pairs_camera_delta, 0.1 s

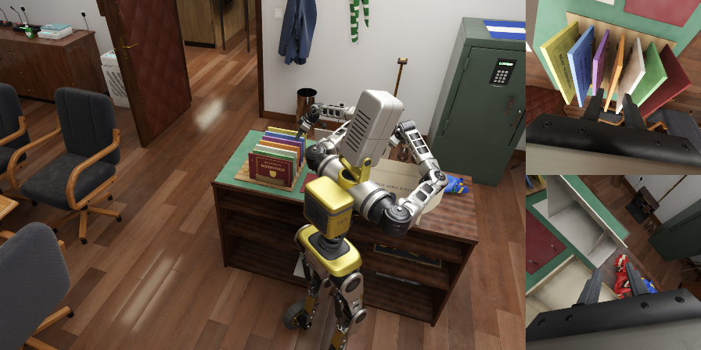R 647 -166 1833, 8 19 98, 71 -70 8, 42. L 191 -212 2034, -42 59 69, -36 60 -72, 34. Base. Camera 2170, -2 -78 -63

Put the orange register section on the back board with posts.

R: position x=+0 y=+0 z=+0 | L: position x=-9 y=+7 z=+9 | base forward=+0 left=+0 turn_left=+0.0
